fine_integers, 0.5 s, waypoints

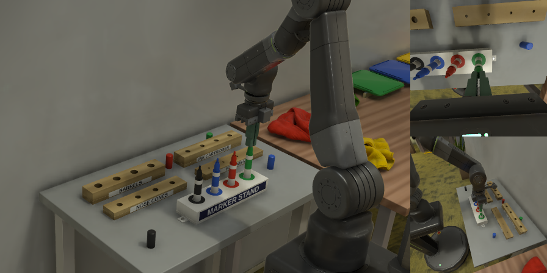R 464 -156 155, 0 0 -100, 1 -100 0, 4. Base. Camera -517 1135 960, 60 -67 -44, -72 -69 8
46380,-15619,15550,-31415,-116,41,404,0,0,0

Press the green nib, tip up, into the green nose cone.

46368,-15669,14672,-31422,-1,6,2203,13,-16,-4
